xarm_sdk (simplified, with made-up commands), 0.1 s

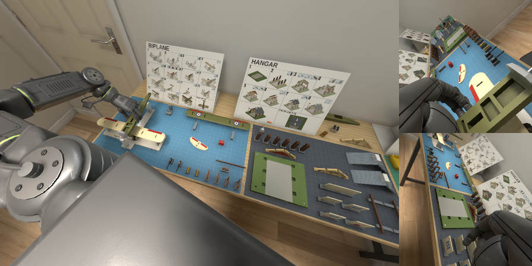R 299 -447 1044, 0 0 -100, 50 86 0, 28, tips 12 12 105, 13 67 105, 5 37 62, -9 34 55, -18 33 50. L 299 506 932, 2 -1 -100, -33 94 -1, 33, tips 13 -15 105, 20 -60 105, 6 -61 105, -9 -36 47, -18 -35 43. Base. Head 32 56. Camera 110 38 1430, 47 30 -83, 54 -84 0
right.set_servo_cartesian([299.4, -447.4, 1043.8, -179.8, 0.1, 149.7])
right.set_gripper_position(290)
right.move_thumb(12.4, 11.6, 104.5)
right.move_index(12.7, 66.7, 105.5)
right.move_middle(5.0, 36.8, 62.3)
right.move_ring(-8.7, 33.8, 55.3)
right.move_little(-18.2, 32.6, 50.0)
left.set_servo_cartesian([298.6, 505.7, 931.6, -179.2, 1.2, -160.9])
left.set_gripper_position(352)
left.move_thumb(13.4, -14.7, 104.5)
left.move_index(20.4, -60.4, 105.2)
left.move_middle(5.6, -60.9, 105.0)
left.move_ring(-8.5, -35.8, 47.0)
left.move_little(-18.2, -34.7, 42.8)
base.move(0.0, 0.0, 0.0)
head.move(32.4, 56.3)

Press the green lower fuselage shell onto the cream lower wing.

right.set_servo_cartesian([299.5, -447.4, 1043.8, -179.8, 0.0, 149.7])
right.set_gripper_position(294)
right.move_thumb(12.5, 11.6, 104.5)
right.move_index(13.0, 66.8, 105.4)
right.move_middle(5.1, 36.8, 62.4)
right.move_ring(-8.8, 33.8, 55.2)
right.move_little(-18.0, 32.6, 50.1)
left.set_servo_cartesian([278.6, 535.3, 902.3, -179.7, 1.0, -163.1])
left.set_gripper_position(198)
left.move_thumb(14.6, -28.9, 102.2)
left.move_index(18.8, -53.3, 104.2)
left.move_middle(5.2, -54.6, 103.1)
left.move_ring(-8.8, -35.2, 46.8)
left.move_little(-17.9, -34.7, 42.7)
